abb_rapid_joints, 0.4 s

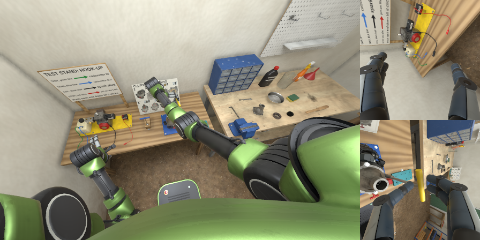R joints -23 47 46 -13 -96 105, 693 -104 1147, 10 -80 -59, 6 -59 80, 26, tips 0 -22 145, 12 21 146, -12 21 147. L joints 26 -15 134 0 -109 0, 426 386 1147, 69 33 -65, -58 -28 -76, 126, tips 0 75 145, 12 -74 147, -12 -74 147. Torso joints 842. Base. Head -12 58. Camera 102 -13 1834, 52 -11 -85, -21 -98 0
T_ROB_R: MoveAbsJ [-23.1,46.9,46.5,-13.3,-96.5,105.3], vmax, fine, tool0;
T_ROB_R: g_MoveTo 25.6;
T_ROB_R: Set_thumb [0.0,-21.6,145.1];
T_ROB_R: Set_index [11.5,21.2,146.4];
T_ROB_R: Set_middle [-11.5,21.1,146.7];
T_ROB_L: MoveAbsJ [25.6,-15.3,134.5,0.1,-109.3,0.0], vmax, fine, tool0;
T_ROB_L: g_MoveTo 126.1;
T_ROB_L: Set_thumb [0.0,75.2,145.4];
T_ROB_L: Set_index [11.5,-74.1,146.5];
T_ROB_L: Set_middle [-11.5,-74.1,146.5];
Set_torso [842.3];
Set_base [0.0,0.0,0.0];
Set_head [-11.9,58.1];

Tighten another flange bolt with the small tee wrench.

T_ROB_R: MoveAbsJ [-24.4,41.5,63.5,-14.3,-105.7,93.1], vmax, fine, tool0;
T_ROB_R: g_MoveTo 25.8;
T_ROB_R: Set_thumb [0.0,-21.2,145.0];
T_ROB_R: Set_index [11.5,21.3,146.2];
T_ROB_R: Set_middle [-11.5,21.3,146.7];
Set_base [0.0,0.1,0.0];
